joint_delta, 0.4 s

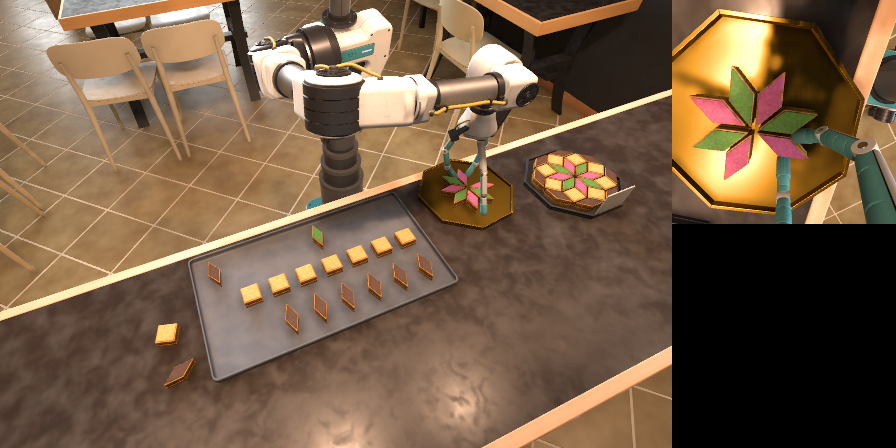R joints 116 7 -99 95 -73 82 105, 426 139 25, 0 0 -100, -94 33 0, 101, tips 0 -138 177, 15 7 201, -15 8 201. Torso joints 241. Base. Camera 950 -452 721, -59 26 -77, 44 90 -4

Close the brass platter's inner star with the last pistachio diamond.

R500499500500500500501507t500501500i505503500m495503500 B500500500
